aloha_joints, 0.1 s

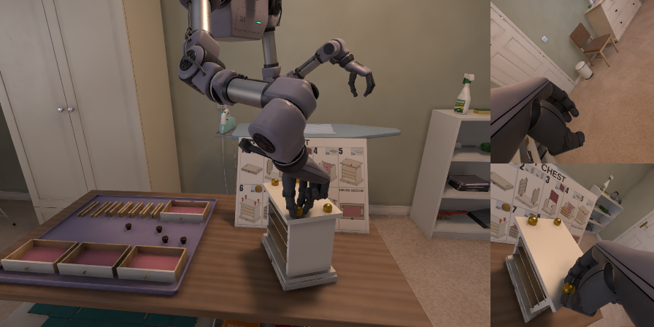R joints 22 36 58 69 -88 -95, 453 -479 1028, -1 -1 -100, 26 97 -1, 14, tips 15 30 125, 22 60 126, 5 59 126, -11 40 66, -27 38 59. L joints -3 8 129 6 -83 0, 447 300 1191, 10 6 -99, -99 8 -10, 25, tips 15 -27 124, 22 -67 125, 5 -66 125, -13 -67 122, -32 -68 110. Torso joints 734. Base. Camera 620 -991 1329, -47 81 -35, 87 50 -2
[-0.050, 0.145, 2.254, 0.099, -1.450, -0.008, 0.26, 0.015, -0.027, 0.124, 0.022, -0.067, 0.125, 0.005, -0.066, 0.125, -0.013, -0.067, 0.122, -0.032, -0.068, 0.110, 0.390, 0.624, 1.016, 1.205, -1.544, -1.652, 0.15, 0.015, 0.030, 0.125, 0.022, 0.060, 0.126, 0.005, 0.059, 0.126, -0.011, 0.040, 0.066, -0.027, 0.038, 0.059, 0.734, 0.000, 0.000, 0.000]

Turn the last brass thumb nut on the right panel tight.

[-0.050, 0.143, 2.254, 0.096, -1.450, -0.010, 0.26, 0.015, -0.027, 0.124, 0.022, -0.067, 0.126, 0.005, -0.066, 0.125, -0.013, -0.067, 0.122, -0.032, -0.068, 0.110, 0.129, 0.703, 1.321, 1.272, -1.181, -1.122, 0.00, 0.017, 0.048, 0.119, 0.021, 0.052, 0.122, 0.005, 0.051, 0.122, -0.011, 0.040, 0.063, -0.027, 0.038, 0.057, 0.734, 0.000, 0.000, 0.000]
